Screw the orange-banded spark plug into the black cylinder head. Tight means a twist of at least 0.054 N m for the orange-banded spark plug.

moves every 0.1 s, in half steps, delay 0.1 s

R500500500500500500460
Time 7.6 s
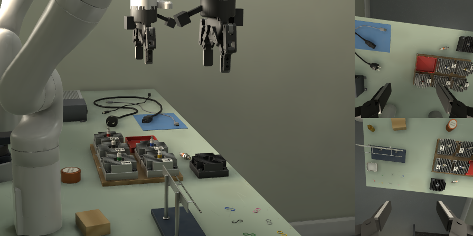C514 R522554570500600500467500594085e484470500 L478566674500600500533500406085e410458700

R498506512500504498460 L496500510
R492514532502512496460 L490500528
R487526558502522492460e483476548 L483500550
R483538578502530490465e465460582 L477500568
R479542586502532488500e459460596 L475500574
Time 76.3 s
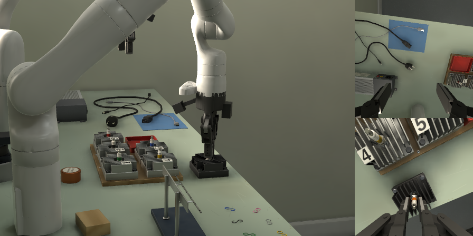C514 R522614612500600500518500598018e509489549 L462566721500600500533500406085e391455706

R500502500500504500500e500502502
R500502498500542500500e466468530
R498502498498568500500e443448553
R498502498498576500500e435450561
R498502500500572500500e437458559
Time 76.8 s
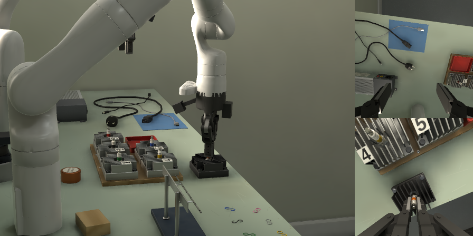C514 R523614612500600500531500595009e507487551 L462566721500600500533500406085e391455706

R500502500498566500500e441468559
R500502500498564498500e447476555
R500502500498564498500e460484540
R500502500498564498500
R500502500500564498500
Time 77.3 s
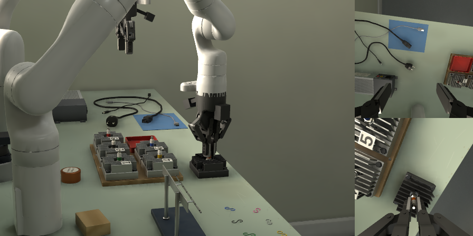C514 R523614612499600500582500557009e493479564 L462566721500600500533500406085e391455706

R500502500500564500500
R500502500498564500500
R500502500498564498500
R500502500500564498500
R500502500500562500500
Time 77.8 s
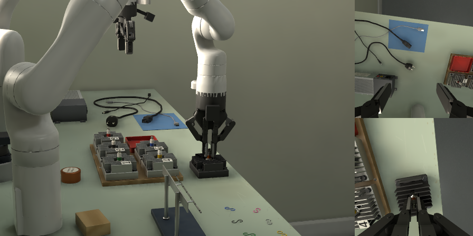C514 R522614612500600500600500497009e487478570 L462566721500600500533500406085e391455706

R500502500498562500500
R500502500498564500500
R500502500500564500500
R500502500500564498500
R500502500498564500500
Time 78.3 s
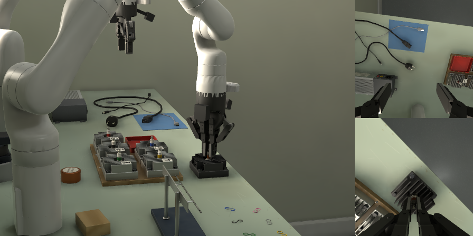C514 R522614612500600501576501435009e481477576 L462566721500600500533500406085e391455706

R500502500498564500500
R500502500500562498500
R500502500500562500500
R500502500498564500500
R500502500498564500500
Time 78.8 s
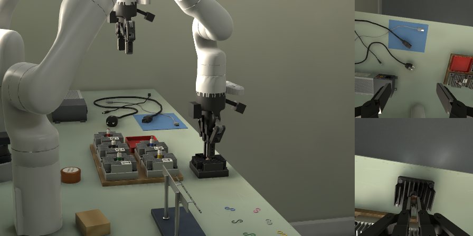C514 R522614612500600501524501403009e477478581 L462566721500600500533500406085e391455706

R500502500498564500500e476506530
R500502498498564500500e465512544
R500502498498564500500e455518555
R500502498498564500500e451526563
R500502498498570500500e445536571
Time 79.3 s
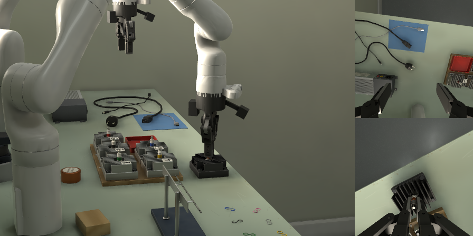C514 R522614612500600501463501407009e467482593 L462566721500600500533500406085e391455706

R500502498498576500500e441548577
R500500500496570498510e447552573
R500500500496538498509e467536544
R500500500498500500500e494508510
R500502498498460500500e524476470
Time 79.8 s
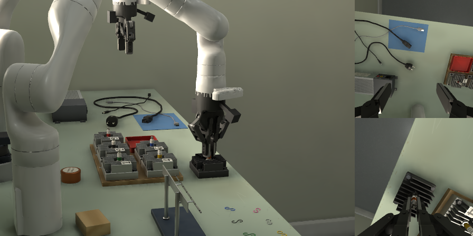C514 R523614612500600501421501439016e457490606 L462566721500600500533500406085e391455706

R498502500498432500500e545454437
R500498498500422500500e555454425
R500498500500422500500e555462427
R502498500500424500500e555470429
R500498502502426500500e553480433
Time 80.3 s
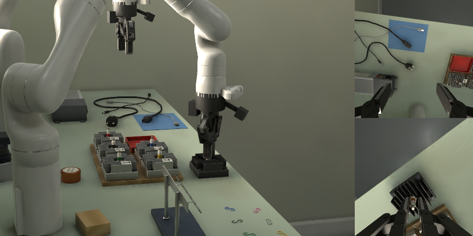C514 R522614612500600499468500405018e469481591 L462566721500600500533500406085e391455706

R500498502502430500500e541486448
R500498500500434500500e528494466
R500500500500436500500
R502500500502438500500
R498500500500438502500
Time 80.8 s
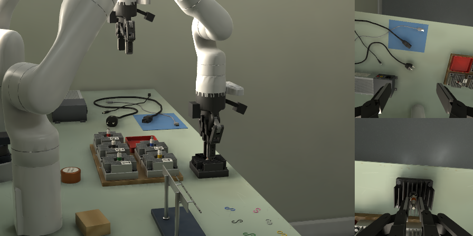C514 R523614612500600500534500406018e479478579 L462566721500600500533500406085e391455706

R500500500500436500500
R500500500500436500500
R500500498500436500500
R500500500500436500500
R500502500500438500500
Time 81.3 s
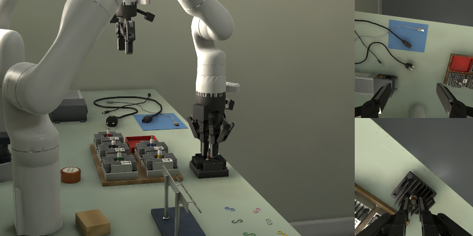C514 R523614612500600500583500444018e484477573 L462566721500600500533500406085e391455706

R500502500500438502500
R500500498500436502500
R500500500500436500500
R498500500500438500500
R498500500500438500500
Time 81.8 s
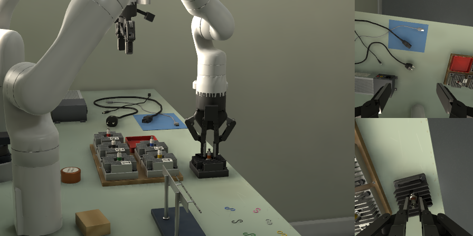C514 R523614612500600500600500502018e489478568 L462566721500600500533500406085e391455706

R500500498500436500500
R500502500500436502500
R500502500500436502500
R500500500500432500500e538516464
R500500500500428500500e555528447
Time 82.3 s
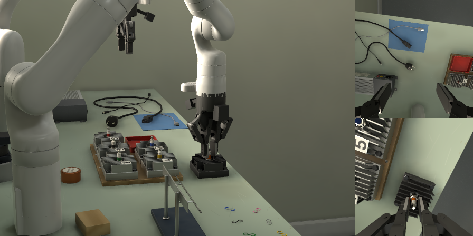C514 R522614612500600500580500560018e495480562 L462566721500600500533500406085e391455706

R500502500500426502500e563540441
R500500502500424502500e567550441
R500500500500422500500e569562441
R502500500500430500482e563566449
R502502500500462500500e538542472
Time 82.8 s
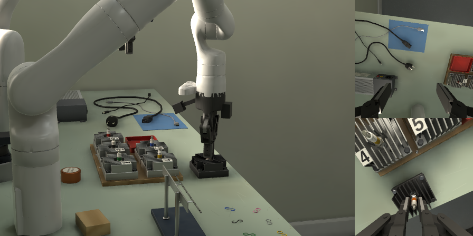C514 R522614612500600500513500599018e515495544 L462566721500600500533500406085e391455706

R500502500500500500500e504506498
R498502500498540500500e468464528
R496502498498570500500e443440551
R496502500500580500500e433438559
R496502500500578500500e431448563
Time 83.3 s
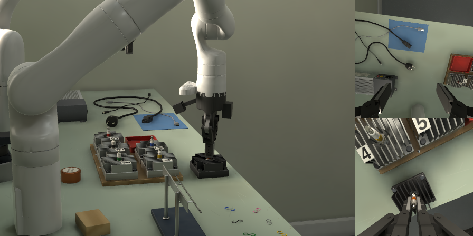C514 R523614612500600500538500593009e506487551 L462566721500600500533500406085e391455706

R498502500498574500500e433458565
R498502500498574500500e435466565
R498502500498570498500e439474563
R498502500498566498500e451484551
R498502502498564498500e466492536
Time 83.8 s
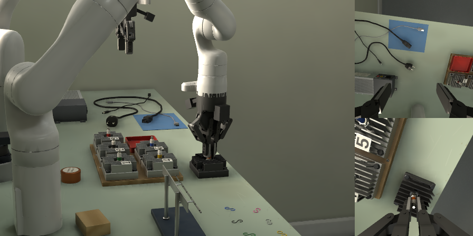C514 R523614612500600500589500546009e491479566 L462566721500600500533500406085e391455706

R500500502498564500500e476496526
R500500502500564500500
R500500502500562498500
R500500502500562498500
R500500502500564500500
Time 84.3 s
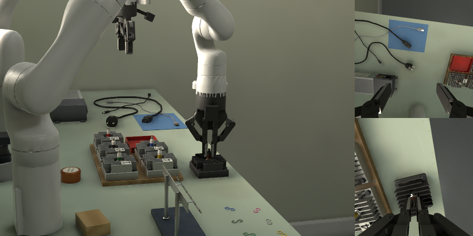C514 R522614612500600500600500492009e486478571 L462566721500600500533500406085e391455706

R500500502500564500500
R500500502500564498500
R502500502500564498500
R502500502500562500500
R502500502500562500500
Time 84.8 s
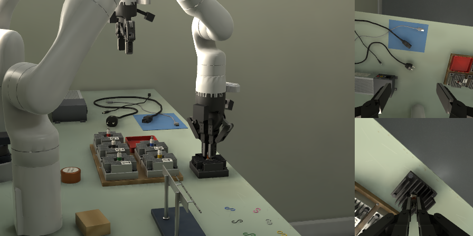C514 R522614612500600500576500435009e481477576 L462566721500600500533500406085e391455706

R502500500500564498500
R502500500500564498500
R502500500498564500500e476506530
R502500500498564500500e465510544
R502502500498564498500e455516555
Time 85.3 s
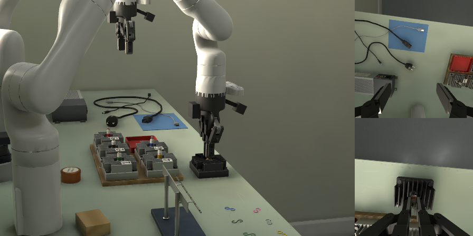C514 R522614612499600500524500403009e476478582 L462566721500600500533500406085e391455706

R502502498498568498500e447524565
R502502498498574498500e443534573
R502502498498578498500e441544579
R502502498498578500500e441556581
R502502498498578500500e443570583
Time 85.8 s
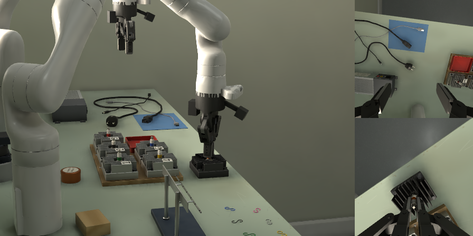C514 R522614612500600501457501410009e462485599 L462566721500600500533500406085e391455706

R502500498496570498500e451568571
R502500498496538498500e470544540
R502500498
R502500498498500500500
hold
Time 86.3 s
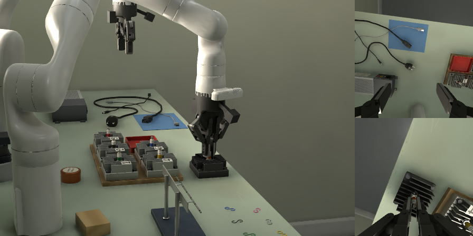C514 R522614612500600501420500440009e453497613 L462566721500600500533500406085e391455706

hold
R502500498500496500510
R502500498500488500509
R502500496498462500500e522466468
R498502496498434500500e541438438
